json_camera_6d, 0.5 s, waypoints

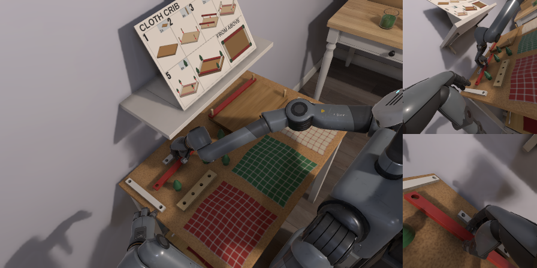R -81 103 1255, 10 64 76, -78 -42 46, 19, tips 17 31 123, 25 66 124, 6 66 124, -13 42 57. L -152 309 947, 5 41 91, 18 89 -41, 96, tips 17 13 122, 29 -106 123, 6 -107 125, -18 -107 121. Base. Camera 1058, -9 -63 -77
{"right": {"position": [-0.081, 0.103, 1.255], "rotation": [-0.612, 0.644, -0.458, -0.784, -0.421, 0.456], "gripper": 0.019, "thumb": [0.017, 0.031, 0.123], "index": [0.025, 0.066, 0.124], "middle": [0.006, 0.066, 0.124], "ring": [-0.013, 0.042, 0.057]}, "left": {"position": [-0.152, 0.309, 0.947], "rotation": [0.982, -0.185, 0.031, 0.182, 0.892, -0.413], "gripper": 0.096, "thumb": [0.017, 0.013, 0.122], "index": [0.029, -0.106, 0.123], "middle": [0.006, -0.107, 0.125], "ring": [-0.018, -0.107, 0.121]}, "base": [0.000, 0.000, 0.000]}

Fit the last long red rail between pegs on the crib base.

{"right": {"position": [-0.077, 0.072, 1.220], "rotation": [-0.612, 0.643, -0.460, -0.790, -0.506, 0.345], "gripper": 0.004, "thumb": [0.019, 0.047, 0.117], "index": [0.025, 0.058, 0.122], "middle": [0.006, 0.057, 0.121], "ring": [-0.013, 0.041, 0.057]}, "left": {"position": [-0.152, 0.309, 0.947], "rotation": [0.982, -0.185, 0.032, 0.182, 0.892, -0.413], "gripper": 0.096, "thumb": [0.017, 0.013, 0.122], "index": [0.029, -0.106, 0.123], "middle": [0.006, -0.107, 0.125], "ring": [-0.018, -0.107, 0.121]}, "base": [0.000, 0.000, 0.000]}
